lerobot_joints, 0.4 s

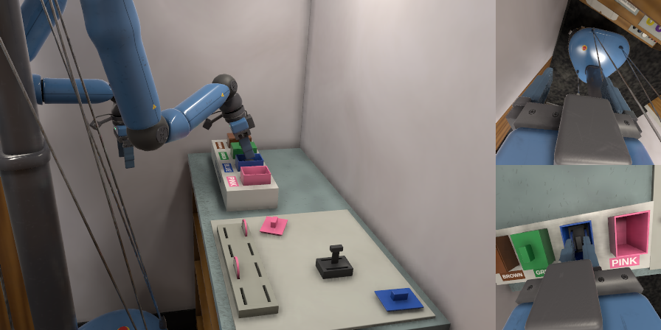R joints -32 9 96 -15 -91 45, 500 -19 117, 33 -9 -94, -26 -97 0, 20. L joints -4 -45 130 0 -85 4, 165 209 64, 0 0 -100, 0 -100 0, 94. Torso joints 830. Base. Camera -62 -1143 617, 41 82 -40, 90 -44 2
{"right_j1.pos": -32.1, "right_j2.pos": 8.7, "right_j3.pos": 96.2, "right_j4.pos": -14.8, "right_j5.pos": -90.9, "right_j6.pos": 45.0, "right_grip.pos": 21, "left_j1.pos": -4.1, "left_j2.pos": -44.7, "left_j3.pos": 130.0, "left_j4.pos": 0.0, "left_j5.pos": -85.2, "left_j6.pos": 4.2, "left_grip.pos": 100, "t1.pos": 830.2, "forward.pos": 0.0, "left.pos": 0.0, "turn_left.pos": 0.0}

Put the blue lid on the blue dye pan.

{"right_j1.pos": -28.3, "right_j2.pos": 6.4, "right_j3.pos": 101.3, "right_j4.pos": -14.5, "right_j5.pos": -92.3, "right_j6.pos": 41.1, "right_grip.pos": 29, "left_j1.pos": -4.6, "left_j2.pos": -44.7, "left_j3.pos": 130.1, "left_j4.pos": 0.0, "left_j5.pos": -85.2, "left_j6.pos": 4.6, "left_grip.pos": 100, "t1.pos": 830.2, "forward.pos": 0.0, "left.pos": 0.0, "turn_left.pos": 0.0}
